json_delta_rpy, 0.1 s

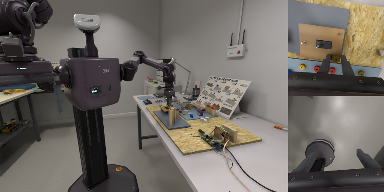R 425 -323 298, 0 0 -100, 0 -100 0, 110. L 176 543 74, 0 0 -100, -89 46 0, 28. Base. Camera 847 -339 410, -72 66 -23, 68 73 -3

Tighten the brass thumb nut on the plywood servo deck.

{"left": {"grip": 0.00}}
